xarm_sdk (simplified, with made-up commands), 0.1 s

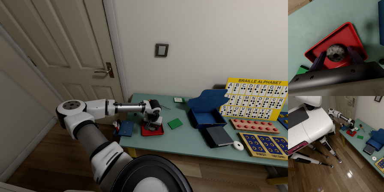R 587 15 20, -1 0 -100, 11 99 0, 72. Base. Camera 251 14 654, 70 12 -70, 17 -99 0
arm.set_servo_cartesian([587.2, 15.2, 20.1, -179.9, -0.3, 173.7])
arm.set_gripper_position(554)
base.move(0.0, 0.0, 0.0)

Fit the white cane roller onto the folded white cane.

arm.set_servo_cartesian([587.2, 15.2, 40.1, -179.9, -0.3, 173.7])
base.move(-0.1, 0.2, 0.0)
